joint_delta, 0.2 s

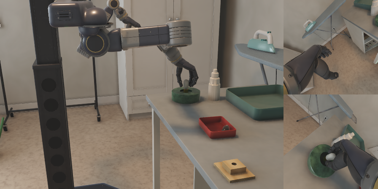R joints 13 94 -105 93 55 -69 86, 514 19 882, 0 -1 -100, 100 9 0, 28, tips 15 25 124, 21 68 125, 4 69 126, -12 69 121, -27 71 110. L joints -90 -66 143 109 76 -108 -1, 348 448 1047, 0 0 -100, -100 0 0, 73, tips 15 -3 124, 21 -91 125, 4 -91 125, -12 -92 122, -28 -93 108. Torso joints 523. Base. Camera -3 -1386 1312, 20 93 -31, 98 -21 -2

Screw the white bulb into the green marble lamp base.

R576503499510562675235499t501501500i500500500m500499500r500500500l500500500 L501502499500499501498501t500500500i500500500m500500500r500500500l500499500 T501 B500500500
